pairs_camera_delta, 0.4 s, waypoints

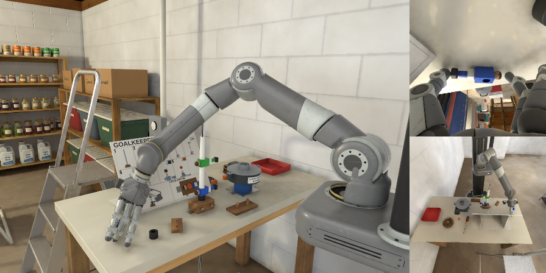R -301 302 1004, -45 89 6, 26 20 -95, 124, tips 0 -74 176, 30 125 157, 0 73 178, -30 124 157. Base. Camera 546, 2 -98 -22

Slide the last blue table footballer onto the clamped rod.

position x=+1 y=-1 z=+0 rotation rx=+0.3 ry=+0.8 rz=+0.3 grip=-15 thumb thumb_x=+0 thumb_y=+6 thumb_z=-1 index index_x=+0 index_y=+1 index_z=+0 middle middle_x=+0 middle_y=-11 middle_z=+0 ring ring_x=+0 ring_y=+0 ring_z=+0 | base forward=+0 left=+0 turn_left=+0.0
